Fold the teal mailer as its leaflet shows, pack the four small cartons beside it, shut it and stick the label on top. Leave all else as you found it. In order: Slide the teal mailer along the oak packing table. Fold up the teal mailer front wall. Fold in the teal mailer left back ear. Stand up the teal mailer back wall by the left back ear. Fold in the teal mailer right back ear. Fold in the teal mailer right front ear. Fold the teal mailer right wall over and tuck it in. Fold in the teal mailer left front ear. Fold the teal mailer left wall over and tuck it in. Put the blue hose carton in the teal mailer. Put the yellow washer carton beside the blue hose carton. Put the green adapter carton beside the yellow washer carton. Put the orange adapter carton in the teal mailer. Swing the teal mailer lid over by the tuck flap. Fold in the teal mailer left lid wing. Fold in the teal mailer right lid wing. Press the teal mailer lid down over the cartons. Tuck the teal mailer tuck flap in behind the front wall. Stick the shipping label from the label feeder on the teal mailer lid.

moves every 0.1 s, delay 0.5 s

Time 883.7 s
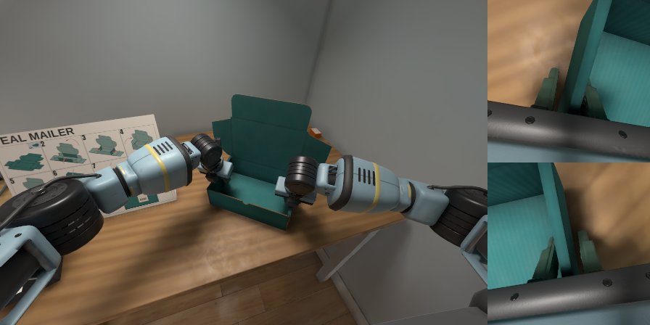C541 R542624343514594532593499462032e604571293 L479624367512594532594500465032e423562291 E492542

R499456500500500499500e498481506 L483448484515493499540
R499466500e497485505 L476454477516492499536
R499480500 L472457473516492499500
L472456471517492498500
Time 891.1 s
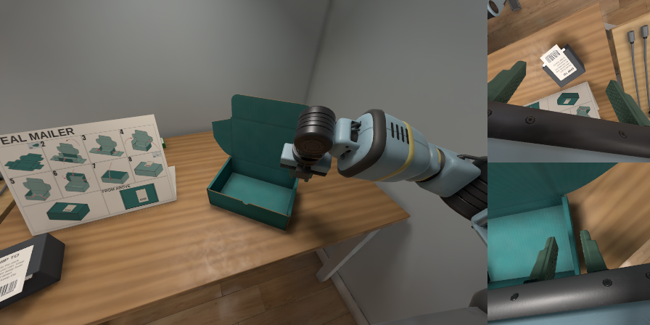C541 R542594343514594532593499463032e604557297 L354549266500600500406500534110e378486194 E492542

B499522453
B500525447
B500528442
B499531436
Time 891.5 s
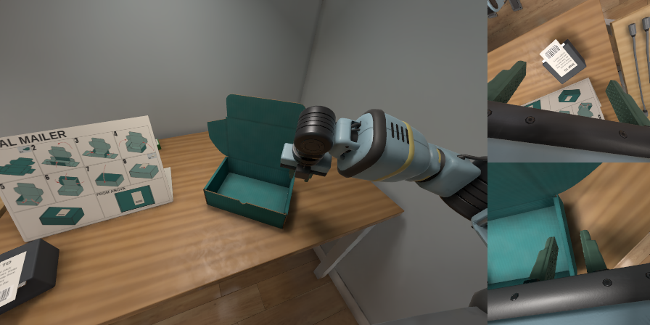C541 R542594343514594532593499463032e604557296 L354549266500600500406500534110e377486196 E492542

B499533431
B499535427
B500536423
B500537421
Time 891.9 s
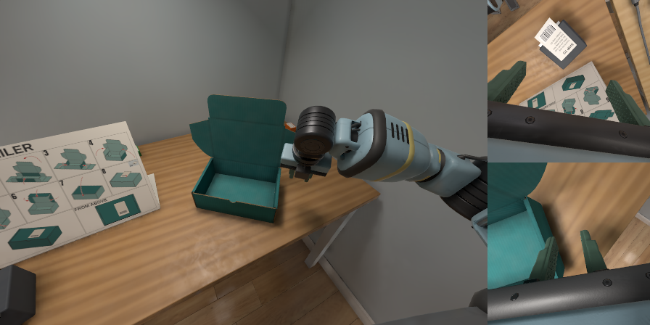C541 R542594343514594532593499463032e604557298 L354549266500600500406500534110e378486194 E492542

B500538420
B499539419
B499539419
R500500500 B500538420
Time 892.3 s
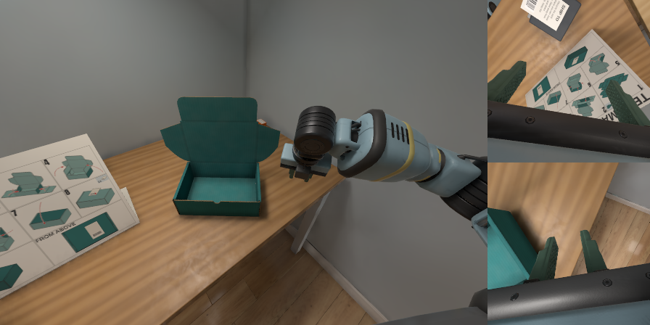C541 R542594343514594533593499463032e604558298 L354549266500600500406500534110e378486194 E492542

B500537422
B500536425
B499534428
B499532432
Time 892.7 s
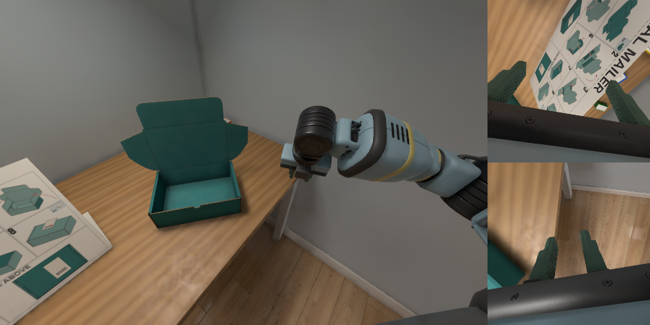C541 R542594343514594532593499463032e605557294 L354549266500600500406500534110e376486198 E492542

B499530437
B499527443
B499524449
B500521456
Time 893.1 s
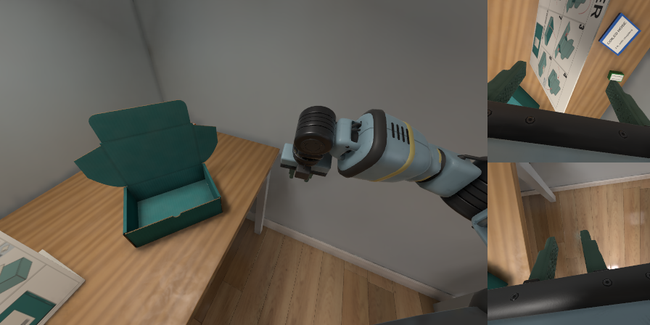C541 R542594343514594532593499463032e604557297 L354549266500600500406500534110e379486194 E492542

B500518463
B499514471
B499510479
B499506487
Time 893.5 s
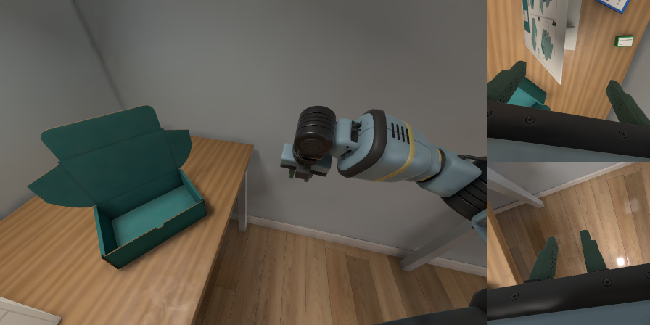C541 R542594343514594532593499463032e605557295 L354549266500600500406500534110e377486196 E492542

hold
hold
hold
L494508507503505498500
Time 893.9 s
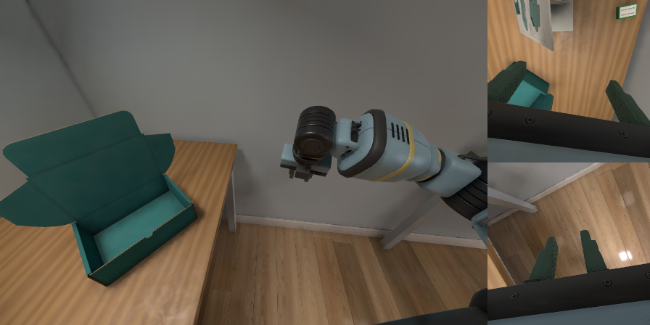C541 R542594343514594532593499463032e604557297 L354549266500600500406500534110e378486195 E492542

L487518514506511495500
L480533521508516493500
L476544526510519492500
L474550528512520492500
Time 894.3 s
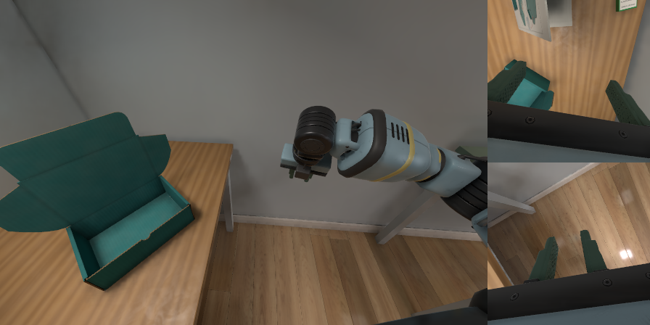C541 R542594343514594532593499463032e604557298 L354549266500600500406500534110e379486194 E492542

L474550526512519494500
L473551522511516496500
L472552516510513496500
L470552503509510497500
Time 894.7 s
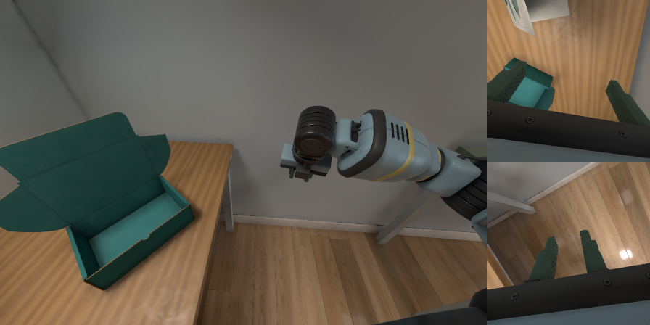C541 R542594343514594532593499463032e604557298 L349557272506600507412502548110e371494196 E492542

L469550490507508498500
L470543474504505500500
L473537461502502500500
L475528451499499501500
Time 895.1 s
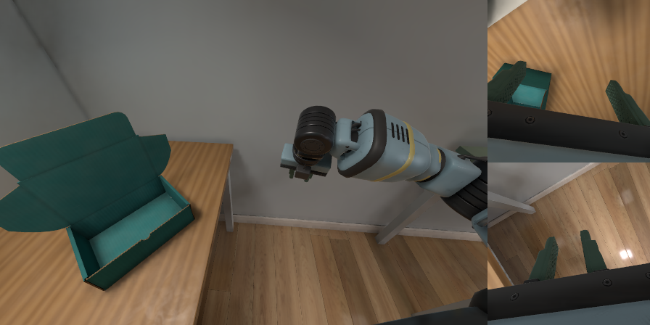C541 R542594343514594532593499463032e604557298 L337581284521595521431500572110e356523204 E492542

L479523445497496501500
L482519441495492502500
L485516439492489503500
L491511437490487504500
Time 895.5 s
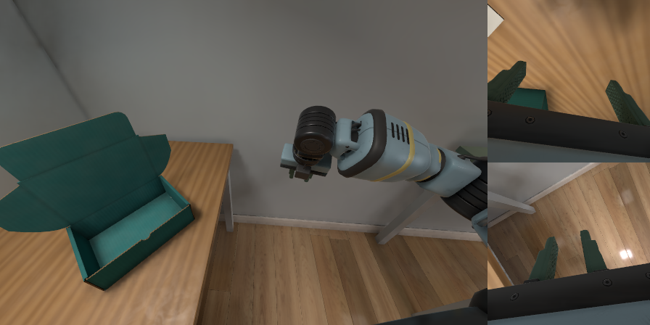C541 R542594343514594532593499463032e604557298 L324602277527593526438496579110e355531203 E492542

L497506435489485504500
L505498436488482506500
L513491439487481507500
L518486446488482507500
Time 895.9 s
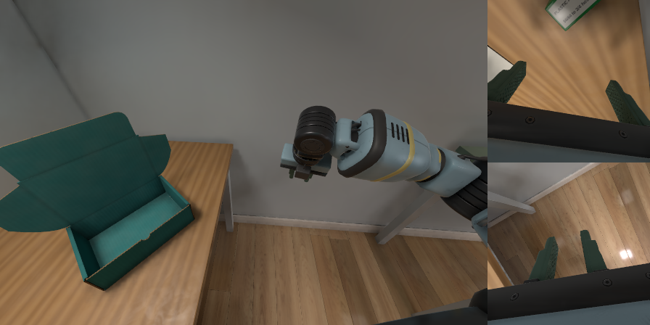C541 R542594343514594532593499463032e604557298 L314612254522595524432498573110e357523198 E492542

L518488454490483507500
L513502468493488505500
L507515482496493502500
L503514493
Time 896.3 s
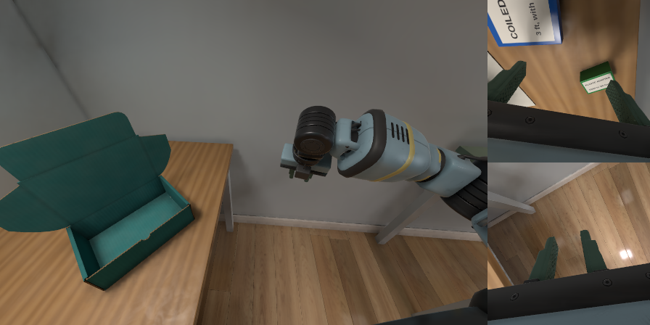C541 R542594343514594532593499463032e604557298 L313614230512598514418502558110e361513194 E492542

hold
L500500500500500501500
hold
L500500500500500500500
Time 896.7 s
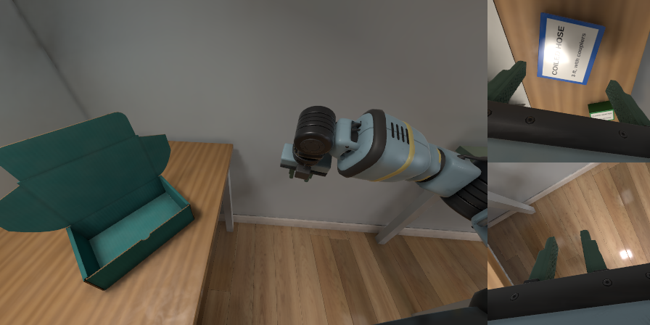C541 R542594343514594532593499463032e603557298 L320610210500600501407500536110e368498193 E492542

L500502500
L499511501
L499520502500501500500
L499525502
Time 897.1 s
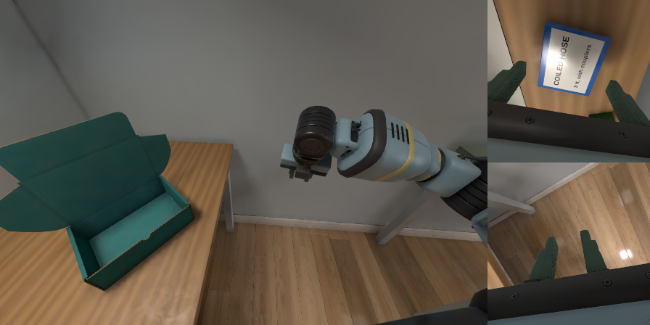C541 R542594343514594532593499463032e604557298 L320614208499600500406499533110e368499193 E492542

L499524501500501500497
L500520500
L500514500
L500508500500500500497
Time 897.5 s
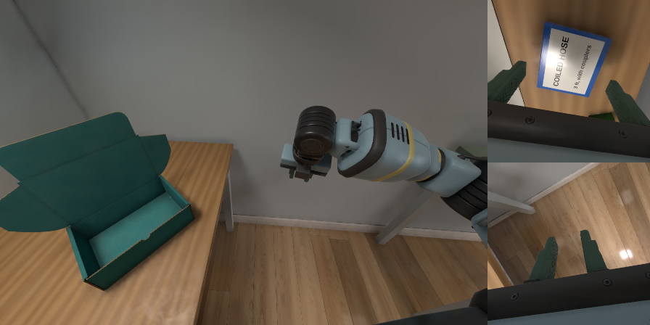C541 R542594343514594532593499463032e604557298 L320617208500600500406500534110e366503194 E492542

hold
L500500500500500500497
hold
L500500500500500500497
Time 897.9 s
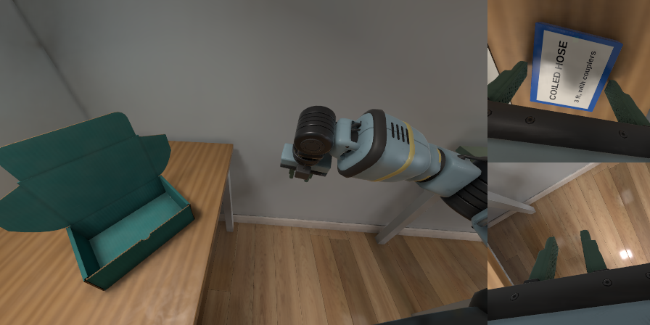C541 R542594343514594532593499463032e604557298 L320627208500600500406500535107e362509195 E492542

hold
hold
L500500500500500500497
hold
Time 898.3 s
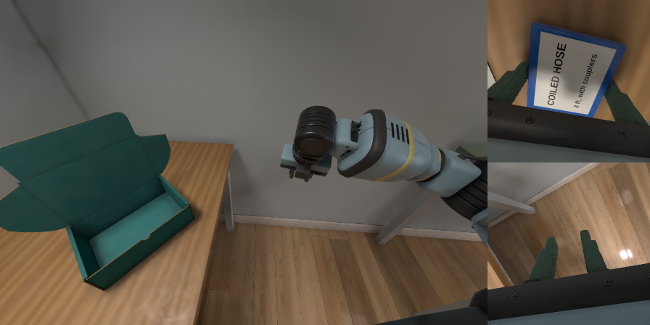C541 R542594343514594532593499463032e604557298 L320628208500600500406500535101e362509195 E492542

L500499501
hold
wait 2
L500484503500498500500
L502468509500495499500
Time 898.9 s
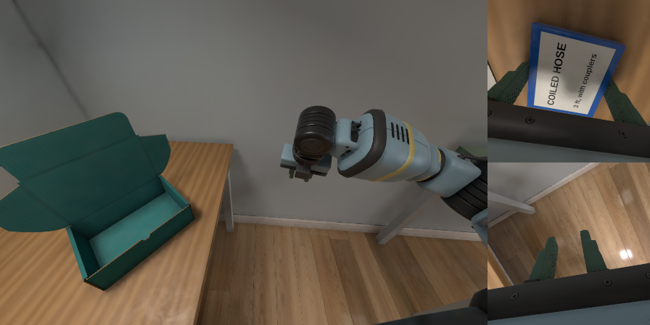C541 R542594343514594532593499463032e604557298 L320628209500600500406500535099e362509195 E492542

L505466526499489497500
L509474543499484494500
L511480554499482493500
L510480557498483494500e501492533
L511480557498485494500e502494533
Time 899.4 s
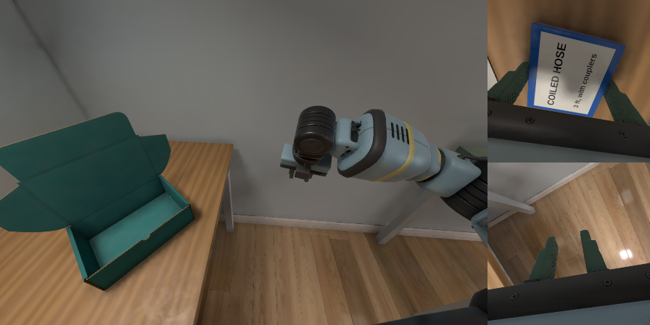C541 R542594343514594532593499463032e604557298 L320623210500600500405500533099e365504196 E492542

L512480557499486495500e502496530
L513480556499488495500
L515479556499490496500
L521480553499493496500
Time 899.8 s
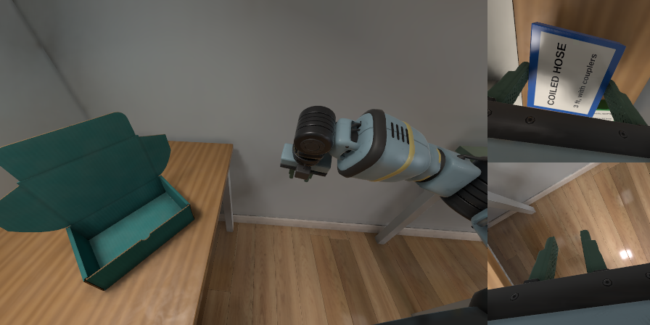C541 R542594343514594532593499463032e604557298 L324612228509600499401509510099e366499207 E492542

L529479549499495497500
L538479541
L546479533500500499500e513484503
L552481523501503499500e506488484
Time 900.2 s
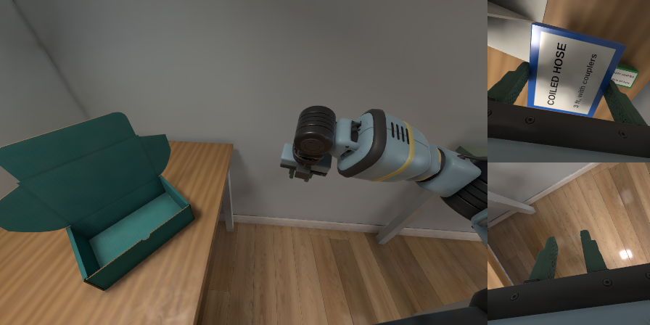C541 R542594343514594532593499463032e604557298 L330603253517599499402516490099e367498220 E492542

L555483513502506499500e502492474
L557486505502509501500e500496471
L559489502502511502500e499498475
L559492506503513502500e499500487
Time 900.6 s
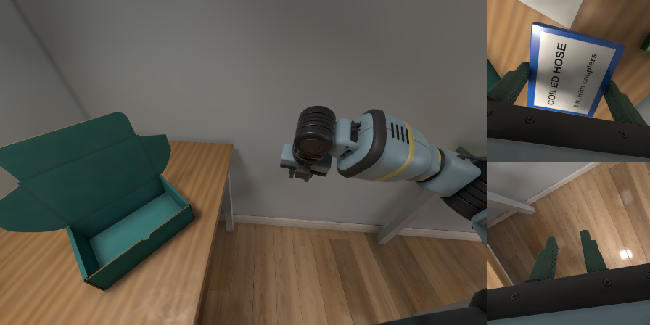C541 R542594343514594532593499463032e604557297 L345594272520598498403519484099e373492227 E492542

L558496512503516502500e497504501
L554502521503519503500e499504521
L548507530503521504500e499507537
L539514540503522505500e500513551
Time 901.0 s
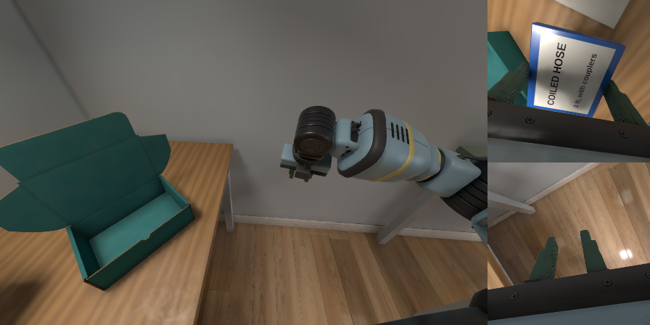C541 R542594343514594532593499463032e604557298 L369587277519598498402519495099e374489216 E492542

L531521546503524505500e499523557
L525523550502525505500e501529558
L521524549502525505500e504533555
L515526539502521504500e503533543
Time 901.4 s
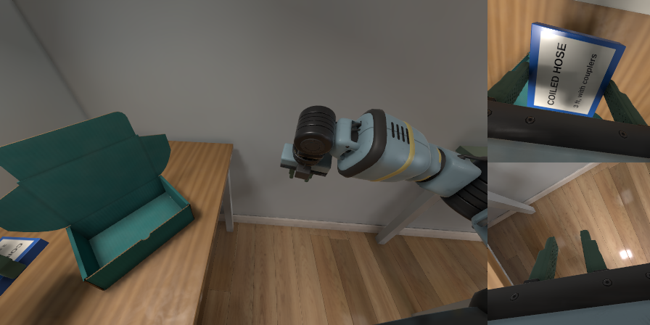C541 R542594343514594532593499463032e604557298 L393586284513599499403513521099e374490224 E492542

L510526526501516503500e501530530
L504517513501509502500e500519516
hold
L499500501500500500500
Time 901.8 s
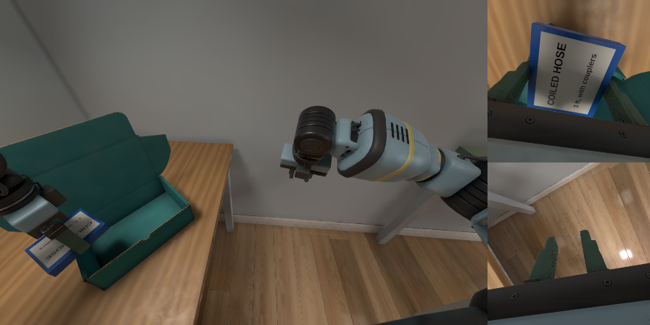C541 R542594343514594532593499463032e604557298 L407595303504600499416504554099e375501248 E492542

hold
hold
L501513500e499508505
L503526500e496520509
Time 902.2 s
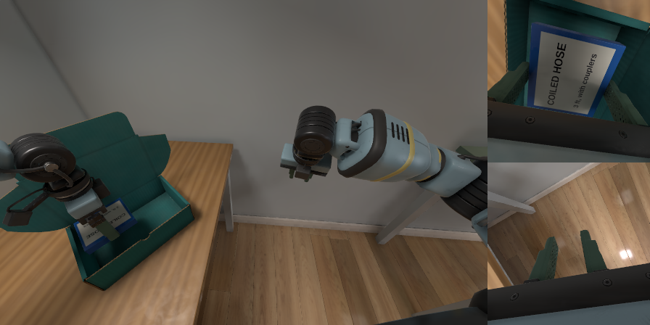C541 R542594342514594532593499463032e604557297 L411603313500600500428500570099e376509256 E492542

L503532500e498521511
L501532500e501517511
L500531500e500517509
L500529500e497523507
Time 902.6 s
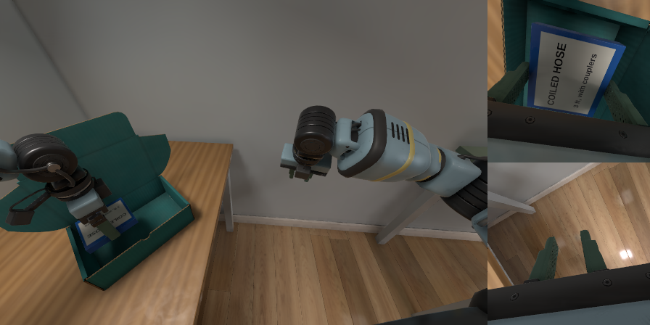C541 R542594343514594532593499463032e604557298 L411603313500600500428500569099e376509257 E492542

L500524500e497520505
L500519499500500500511
L500510500
hold
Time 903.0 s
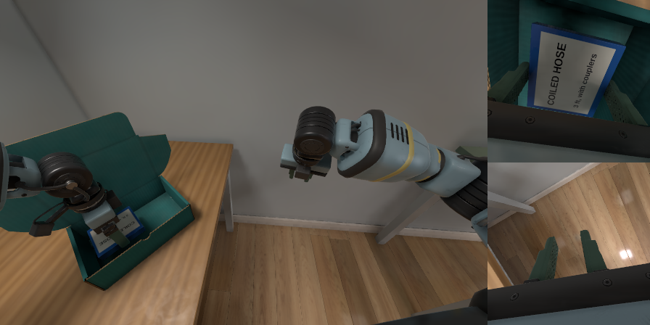C541 R542594343514594532593499463032e604558298 L412616313500600500428500569099e376517261 E492542

L500500500
hold
hold
hold
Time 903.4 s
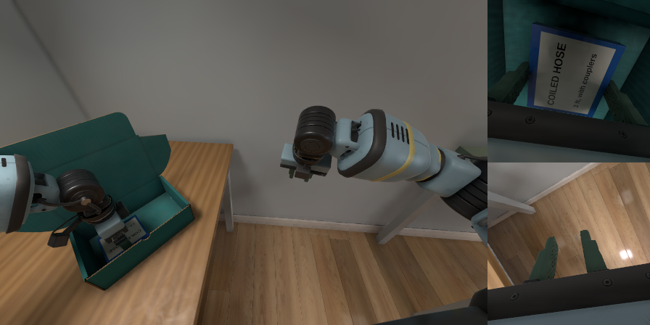C541 R542594343514593532593499463032e604557298 L412627313500600500428500569101e375525265 E492542

hold
L500480500
L500459500
L500446500
L499444496499499500497e492478477
L496445485498496499500
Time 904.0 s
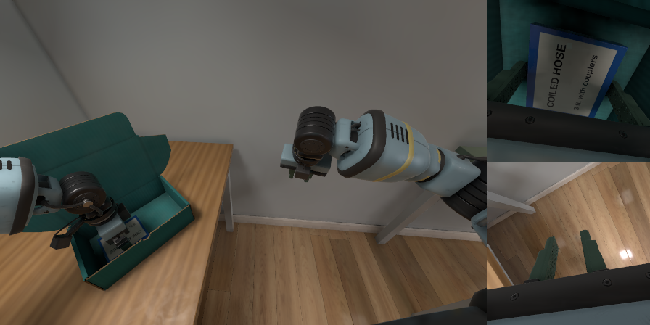C541 R542594343514594532593499463032e604558298 L412628313500600500428500569110e375525265 E492542

L492450472496492498497
L490454464495491498500
L489456460495491498497
L489456459495491498500
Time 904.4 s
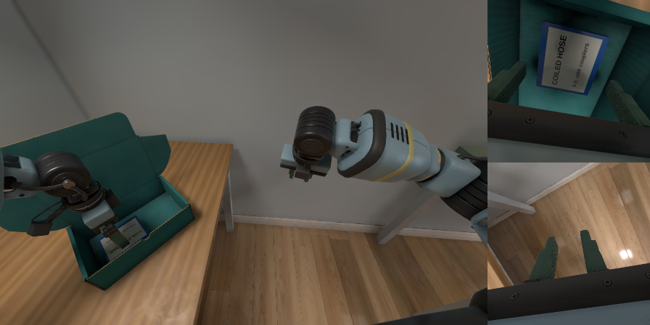C541 R542594343514594532593499463032e604558298 L411606312500600500428500569108e372516257 E492542

L488457459495491498497e484507456
L486458459494489499500e485513459
L483461460494485500497
L476468462494479501500
